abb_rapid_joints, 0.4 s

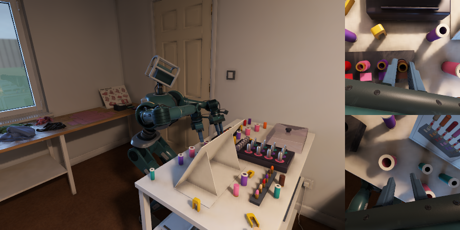R joints 114 48 -104 129 -85 76 55, 376 -141 96, 19 8 -98, 41 -91 0, 33. L joints 76 27 -68 110 67 -93 -136, 467 38 78, 32 -19 -93, -53 -85 -1, 23. Torso joints 249. Base. Camera 649 -1223 603, -38 88 -30, 92 39 -3
T_ROB_R: MoveAbsJ [114.0,47.9,-104.3,128.8,-85.3,76.3,55.5], vmax, fine, tool0;
T_ROB_R: g_MoveTo 33.3;
T_ROB_L: MoveAbsJ [75.7,27.4,-68.5,110.0,66.7,-93.0,-136.3], vmax, fine, tool0;
T_ROB_L: g_MoveTo 22.6;
Set_torso [249.0];
Set_base [0.0,0.0,0.0];

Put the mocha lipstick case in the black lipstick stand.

T_ROB_L: MoveAbsJ [74.8,27.4,-69.2,110.1,65.7,-92.2,-136.1], vmax, fine, tool0;
T_ROB_L: g_MoveTo 13.4;
Set_base [-0.2,0.0,0.0];
